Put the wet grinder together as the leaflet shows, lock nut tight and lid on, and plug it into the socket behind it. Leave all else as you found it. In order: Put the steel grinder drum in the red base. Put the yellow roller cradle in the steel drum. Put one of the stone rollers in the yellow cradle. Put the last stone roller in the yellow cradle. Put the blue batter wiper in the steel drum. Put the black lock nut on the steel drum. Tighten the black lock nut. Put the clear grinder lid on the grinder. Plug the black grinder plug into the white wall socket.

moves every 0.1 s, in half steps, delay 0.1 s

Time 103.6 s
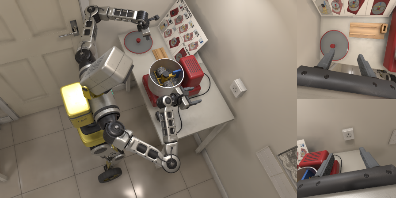C562 R585791413585534541544501410070e547794322 L519815533519594528523524406063e438775529

L466578582500446474500
L468592576500448472500
L468598572500448470500
L470600568498450468500
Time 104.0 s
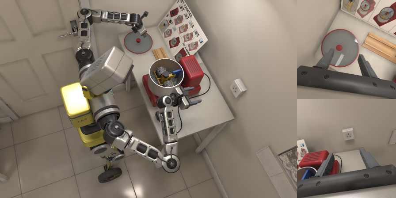C562 R585791413585534541544501410070e547794322 L510834553524589538565514426066e426781529

L472594564498454470500
L482560540498470480500
L494520514
L502500500
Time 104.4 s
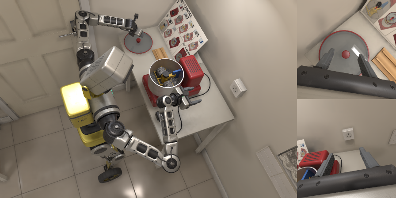C562 R585791414585534541544501410070e547794322 L505849563528585544584500446066e421785528

hold
hold
hold
L506534502500502502489e516500504
L510566504500502502486e526504504
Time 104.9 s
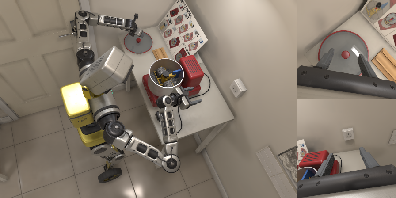C562 R585791413585534541544501410070e547794322 L505849563528585544584500446066e420785528

L510570504
L504560502
L502548500
L500540500
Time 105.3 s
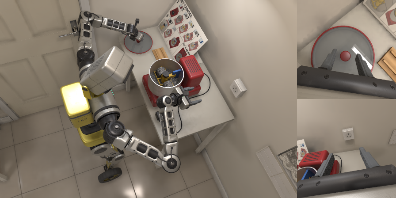C562 R585791413585534541544501410070e547794322 L507863564528586544584501446052e426787529

L500526500
hold
hold
L500500500500502500460
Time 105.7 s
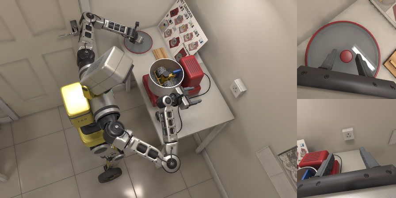C562 R585791413585534541544501410070e547794322 L507868564528586544584501445052e428789529

L500500500498502500460
L500500500498500500460
hold
hold
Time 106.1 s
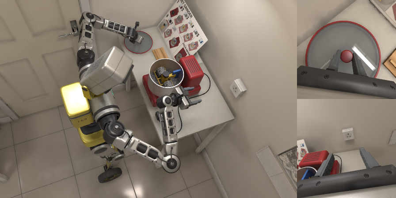C562 R585791413585534541544501410070e547794322 L507868564528586543583501445031e428789529

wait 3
R468548502492500518500 L500464498500506500500
R436596504486502534503 L504426494498514502500
R420616504482502542500 L512404478498518502500
R422616502482502542500 L520404460498518502500
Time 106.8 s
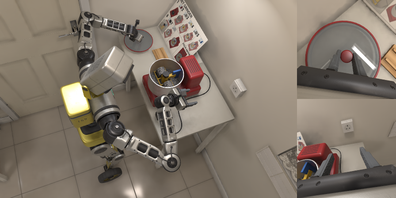C562 R580798414582542540543501410071e547797324 L507864564529586542582501443031e425787529

R422616502482502542500e504530532 L526406444498518500500
R420616502482502542500 L530410434498518500500
R418612502480502542500 L530412430500518502500
R418612502480502544503e500526524 L532410430500518502500e518478502
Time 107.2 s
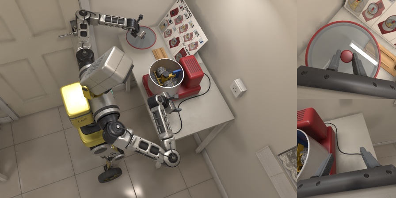C562 R564823414565569531542502409073e548804331 L511844554533587536573500432031e422784528

R420612502482502544500e488548534 L532410430498518500500e522476502
R424604502482502538500e484560532 L532412430498518500500e528476502
R450566502488500524500 L532416428500518500500
R482520500496500510500 L534418426500518500500
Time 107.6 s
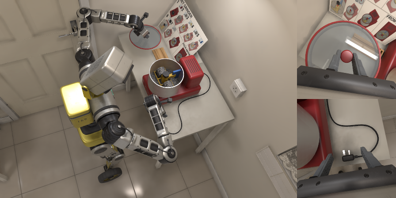C562 R546847414541589519540501408076e545814337 L518825540537588531564500423031e426779529

L534432422500518500500
L536444416500520500500
L538462410500518500500
L540474404498518500500
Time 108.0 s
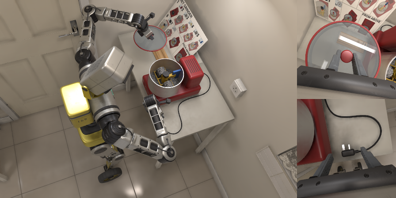C562 R542852414534593515539501408076e545815338 L525810524540588526553501415031e436774529

L544488398500518498500e566476488
L544496394500518498500e570476484
L544500392500518498500e576480478
L544500392500518498500e580484472
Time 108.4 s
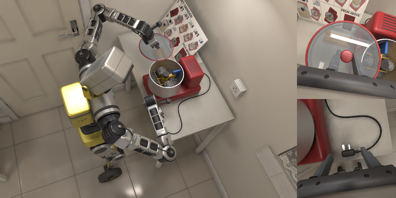C562 R542852414534593515539501408076e545815338 L534805503544587521541501409031e450770527

L544500392500518498500e582486466
L544498392500518498500e580486462
L542500396500518498500e574484458
L538504406500518496500
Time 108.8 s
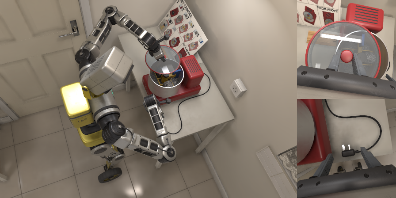C562 R542852414534593515539501408076e545815338 L544805480547587515529501404031e468766520

L526522438500512498500
L512536470
R500500502 L504528490
L500510498
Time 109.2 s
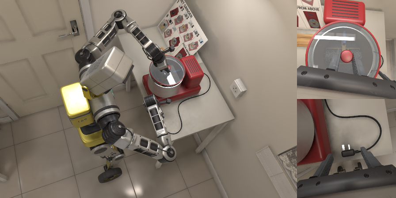C562 R542852414534593515539501408076e545815338 L551809463549586510519501402031e478767514

hold
hold
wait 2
L498506502500500498500
L496514504
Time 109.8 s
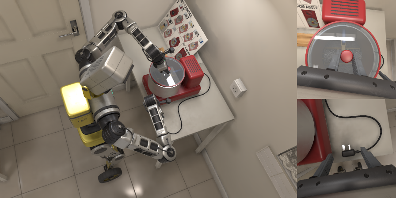C562 R542852414534593515539501408076e545815338 L551811463549586510519500402031e479767513

L498518504502500498500
L500518502
L500518500
L498518500
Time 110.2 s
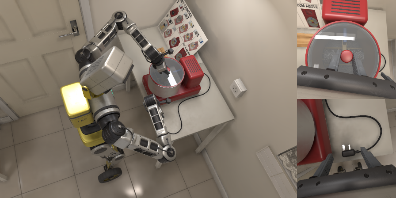C562 R542852414534593515539501408076e545815338 L550814464550586511519501402031e478769514

L500512502
hold
hold
R498520498504502486494 L500506502500500500524
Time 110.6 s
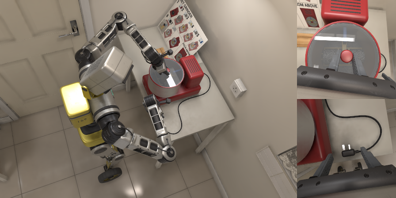C562 R542852414534593516539501408076e545815338 L551815463551585511519501402031e478770514

R494536496510504474490 L500502502
R492542494512504470500e488516488 L500498500
R494540494510502474500e494506492 L498490500
R496544498506500484500e494508496 L486466502
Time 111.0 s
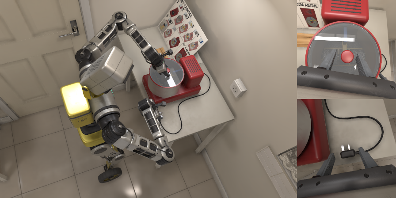C562 R541858414548586520537500407066e543818337 L551816464551585511519501402055e478770515

R496542498 L472444512500500498503
R498528500 L462454544
R500512500500500500460 L460482578500500498503
R500502502500500500460 L462502600500502498500
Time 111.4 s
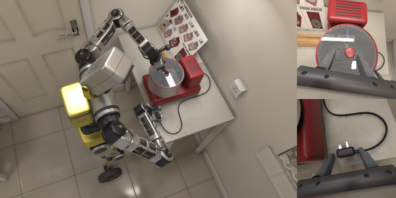C562 R541866413553582522537500407066e542820336 L545807467552585511519501402058e472767518

R500502500500500502460 L462510606500502498503e394522546
R500502500500500500490 L462512606500502496500e394520534
R500502500498500500490 L462512608502500496503
R500502500498500500490 L462514608502500498500
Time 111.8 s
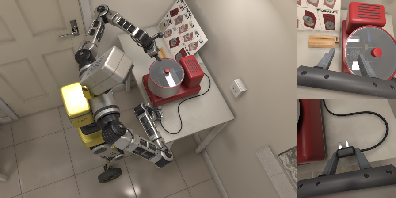C562 R541866413554581522537501407047e542820335 L537808489554583510518500402064e450772527

L462514608500500498503
L462512608500500496500
L464510602
L478508564
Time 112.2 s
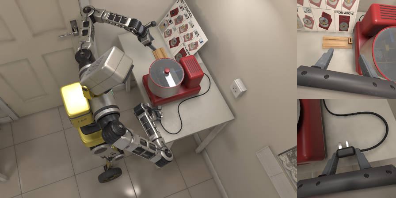C562 R541866413554581522537500407047e542820336 L529811512556582510517500402070e430778529

L492504522500502500500
hold
hold
R514468500
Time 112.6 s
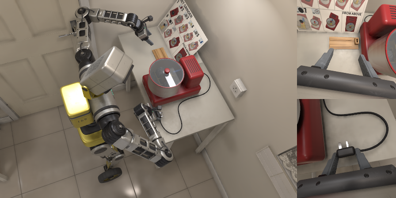C562 R541866413554581522537500407047e542820336 L526812520557582509516500401070e424779529

R532434500
R558422494
R578430484
R592436476
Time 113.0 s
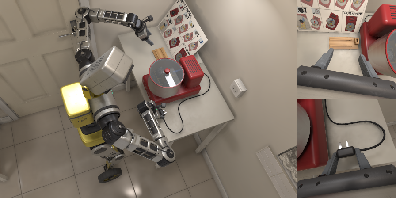C562 R547856413553582521537500407047e544815334 L526812520557582510516500401070e424779529

R590442474502500498500
R558462484
hold
L500500502
